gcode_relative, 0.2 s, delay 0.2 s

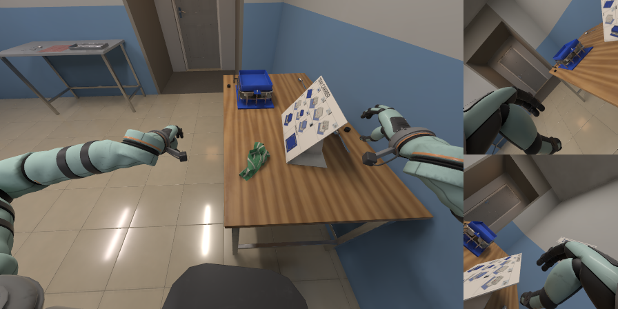R 508 -334 331, 67 -6 -74, 74 -7 67, 48, tips 12 9 104, 18 70 106, 3 69 105. L 498 225 233, 34 3 -94, -94 -8 -34, 48, tips 13 -9 104, 17 -69 105, 3 -70 105. Base. Head 5 42. Camera 130 5 605, 66 7 -74, 9 -100 -1

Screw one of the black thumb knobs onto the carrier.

T1 G91 G1 X-0.4 Y-0.3 Z0.1
T2 G91 G1 X-0.4 Y-0.3 Z0.2 A0.0 B0.0 C0.0 S48.0
M100 (base) 0.8 -16.1 2.5
